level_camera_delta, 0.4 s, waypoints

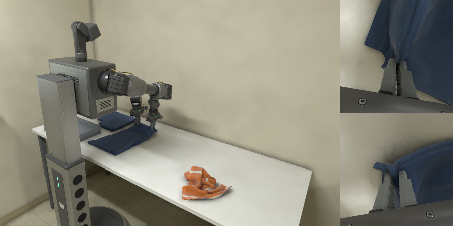R -104 786 1713, -3 99 11, -56 8 -82, 11. L -223 785 1795, 11 99 1, -57 7 -82, 4. Base. Camera 850, 1 36 93, 100 -4 0

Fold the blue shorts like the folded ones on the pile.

R503535504491500503495 L502536504494499506496 B500500500
